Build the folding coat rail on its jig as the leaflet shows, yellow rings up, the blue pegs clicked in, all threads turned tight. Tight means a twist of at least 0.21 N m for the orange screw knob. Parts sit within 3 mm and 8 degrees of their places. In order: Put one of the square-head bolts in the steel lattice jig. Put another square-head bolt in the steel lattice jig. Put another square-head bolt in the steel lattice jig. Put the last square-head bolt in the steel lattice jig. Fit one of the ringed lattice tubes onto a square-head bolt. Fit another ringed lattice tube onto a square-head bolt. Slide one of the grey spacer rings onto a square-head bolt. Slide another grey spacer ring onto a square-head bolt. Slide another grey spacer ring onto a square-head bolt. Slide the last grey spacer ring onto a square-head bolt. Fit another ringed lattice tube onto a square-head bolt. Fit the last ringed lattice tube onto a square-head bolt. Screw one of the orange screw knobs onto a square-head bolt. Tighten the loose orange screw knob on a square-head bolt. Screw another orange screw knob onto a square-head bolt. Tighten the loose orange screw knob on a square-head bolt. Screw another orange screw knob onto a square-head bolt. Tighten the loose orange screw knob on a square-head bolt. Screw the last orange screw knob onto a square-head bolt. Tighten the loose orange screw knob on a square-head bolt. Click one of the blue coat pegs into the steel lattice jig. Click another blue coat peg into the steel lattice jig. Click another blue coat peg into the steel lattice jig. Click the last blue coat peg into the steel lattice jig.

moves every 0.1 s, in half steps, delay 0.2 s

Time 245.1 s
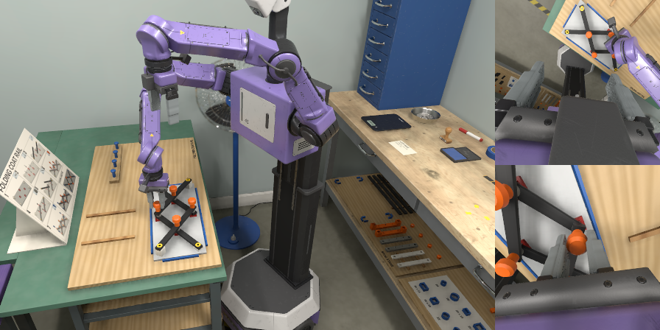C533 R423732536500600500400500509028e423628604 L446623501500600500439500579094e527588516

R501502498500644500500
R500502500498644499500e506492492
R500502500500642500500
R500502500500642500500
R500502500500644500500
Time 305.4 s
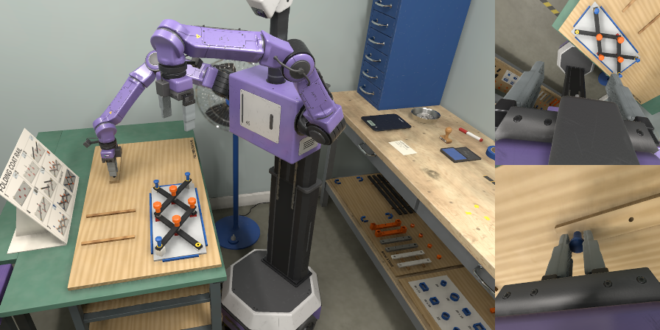C533 R364741602500600500490500599020e414636646 L457624491500600500431500572094e535588516

R517422485
R540410460e519450515
R563410438e518446503
R587424413e514446488
R599440397e508452470
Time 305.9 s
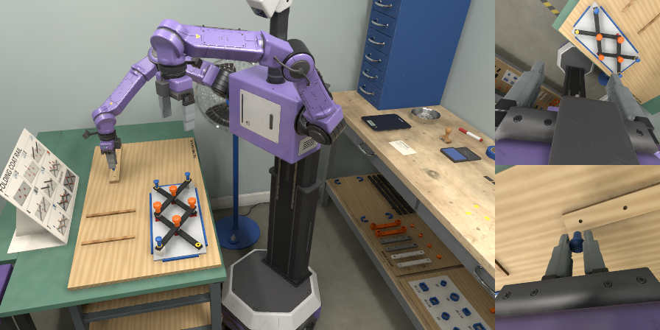C533 R365730600499600500490500599020e416630651 L457624492500600500431500572094e535588516

R608462389e501460453
R612476387e499464439
R613488385e496472426
R613496385e496476416
R615498384e498482408
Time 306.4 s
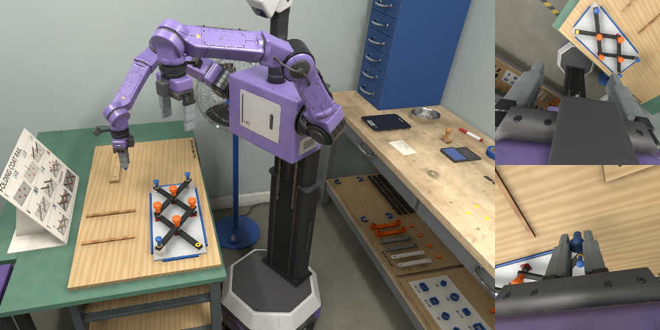C533 R388716577499600501490499599020e418619643 L457624491500600500431500572094e535588516

R615500384e503486401
R617500383e508490395
R615502384e514494390
R616502382e521498387
R616502382e528504388
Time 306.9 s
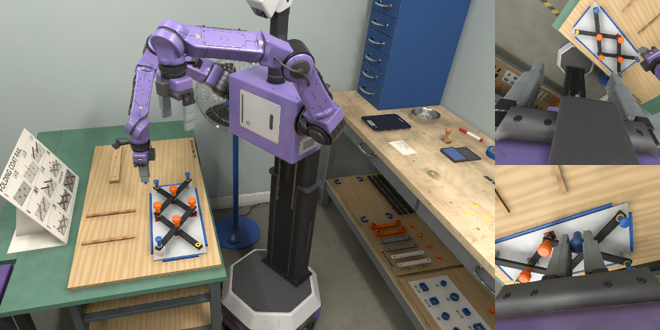C533 R413715552499600501490499599020e419615622 L457624491500600500431500572094e535588516

R616502382e537510387
R617502383e544516387
R616508385e552524386
R616514385e560532389
R612530387e566544392
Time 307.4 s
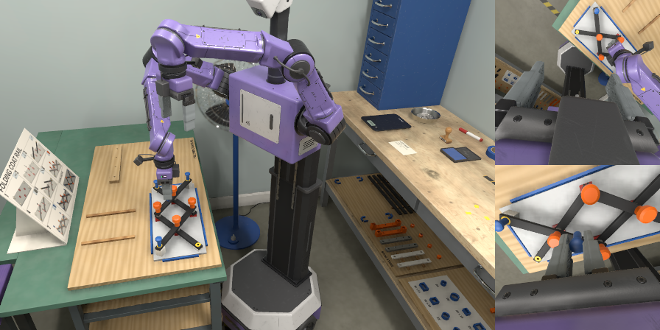C533 R436715529499600501490499599020e426616596 L457624491500600500431500572094e535588516

R604544394
R585560416
R562570439
R537566465
R519554482
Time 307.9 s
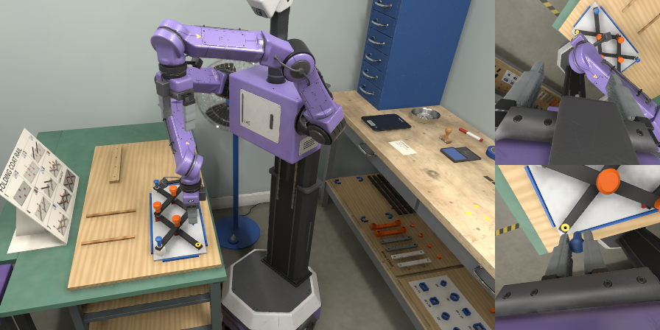C533 R462722503499600502490498599020e441626573 L457624491500600500431500572094e535588516

R508532493
hold
hold
hold
R496504499
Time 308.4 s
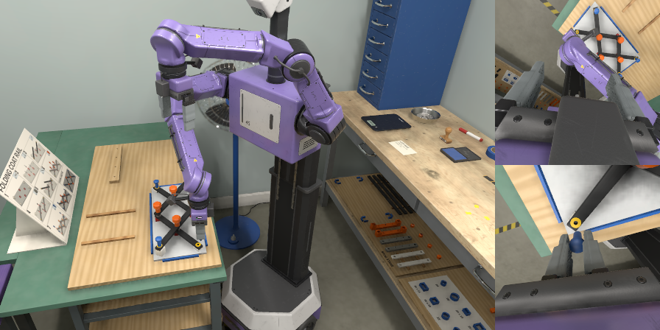C533 R466732499500600500490499599020e445634567 L457624491500600500431500572094e535588516

R490510497
R485514496
R487514497
R491514498
R496514499
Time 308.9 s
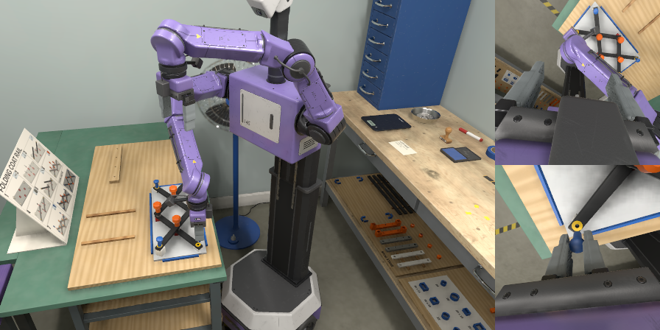C533 R465733498500600500490500599020e444635567 L457623491500600500431500572094e535588516

R500516500
R502518501
R500522500
R500530500
R501534498498500499500
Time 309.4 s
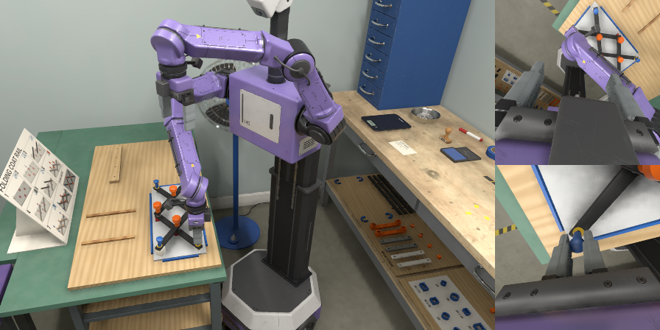C533 R464737498500600500490500600020e444638567 L457623492500600500431500572094e535588516

R501532498
R501528498
hold
hold
R500516497
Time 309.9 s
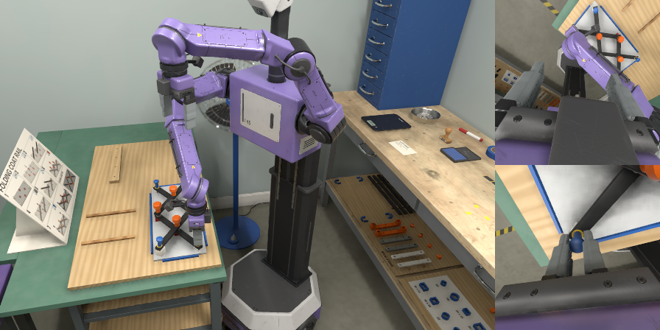C533 R464738498499600499490501600020e444639566 L458623493500600500431500572094e535588516

R501504498501500498516
R501502498
R500496497
hold
R500494503500500500540
R502484501500500500540
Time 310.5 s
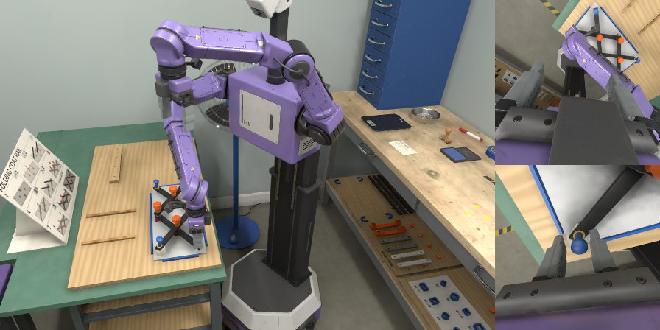C533 R464739498500600500490500600036e444639566 L457624491500600500431500572094e535588516

R500470500500500500528
R500446497
R500422500
R499394502e500432520
R500378503
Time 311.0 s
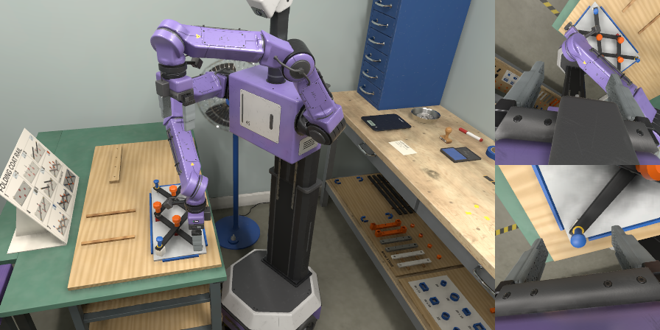C533 R464734498500600500490500600094e444636567 L457624491500600500431500572094e535588516

R502378501
R500390500
R500416500
R500438500
R500464500
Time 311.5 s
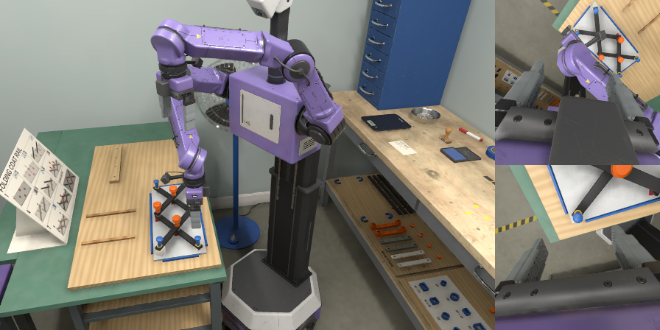C533 R464709498500600500490500600094e443621573 L457623492500600500431500572094e535588516

R500484500
hold
hold
hold
hold
hold
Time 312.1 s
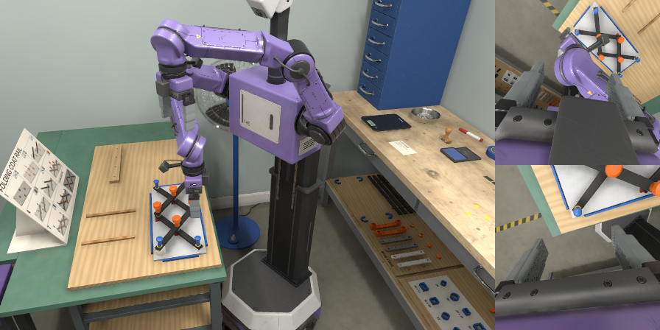C533 R464701498500600500490500600094e444617575 L457623491500600500431500572094e535588516

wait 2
R491490498500486500460
R480482497500470500460
R455478490500456500460
R428486485500448500482
R397502476500442500500
R380522473500436500500
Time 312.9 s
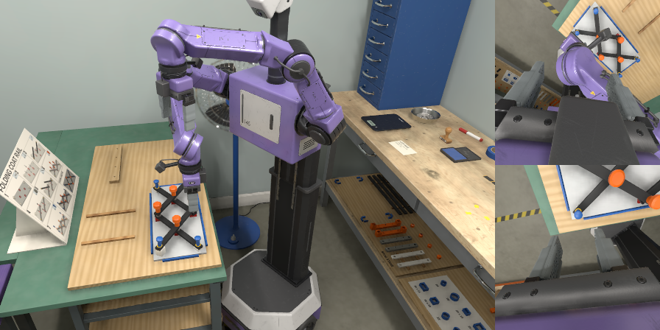C533 R462699498500600500479500598048e443617575 L457623491500600500431500572094e535588516

R388560475499434502500
R412596480499434502500
R444614487499436502500
R470608492499440502500
R487588497499446502500
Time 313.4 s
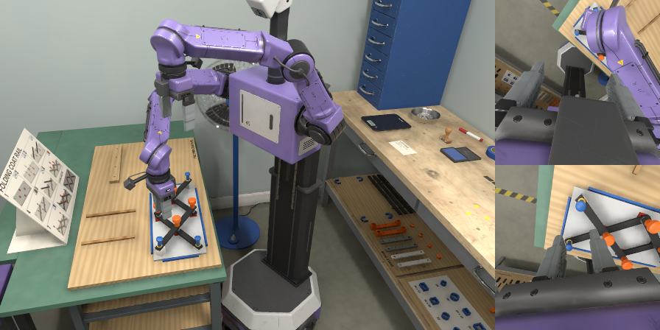C533 R438706492500600500433500575036e439629573 L457624491500600500431500572094e535588516

R496566499499456502500
R500538500498472499500
hold
hold
hold
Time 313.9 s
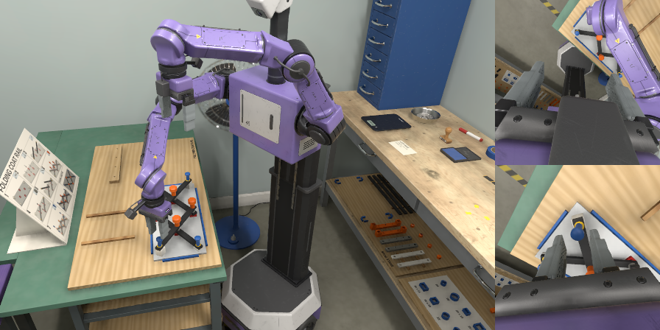C533 R433725491500600500410500544036e439642570 L457623491500600500431500572094e535588516

hold
hold
R501498498
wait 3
R500508500
R499518502
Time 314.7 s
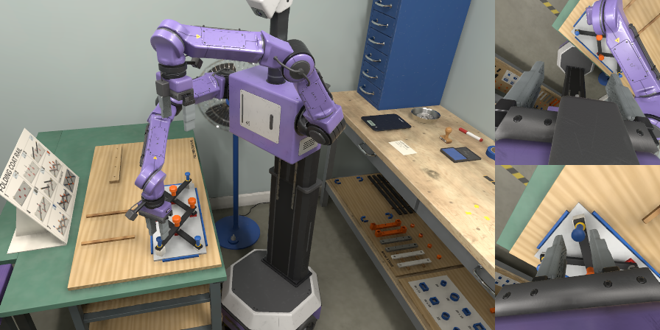C533 R434725491501600500410501543036e439642570 L457624491500600500431500572094e535588516

R499532502
R499538502
R499534502
R499526502499500502500
hold
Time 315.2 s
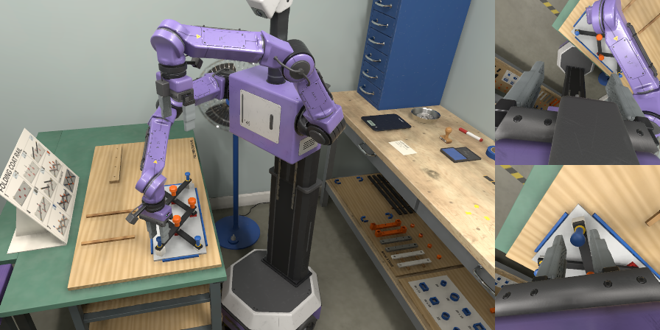C533 R434730491501600500410501543036e439645569 L457623491500600500431500572094e535588516

R502506501
hold
R500500500500500500464
hold
hold
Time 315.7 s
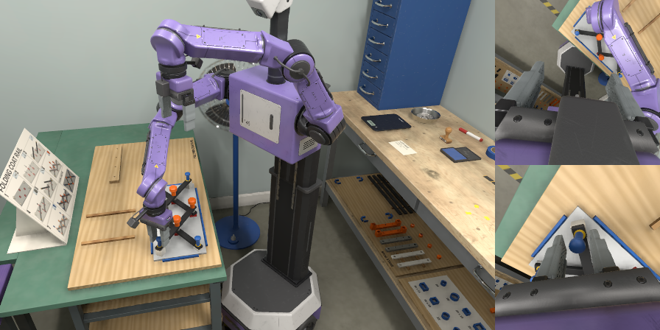C533 R433733491500600499410500543036e439647569 L457623491500600500431500572094e535588516

hold
hold
R500496500
R500494500
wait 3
R499498502
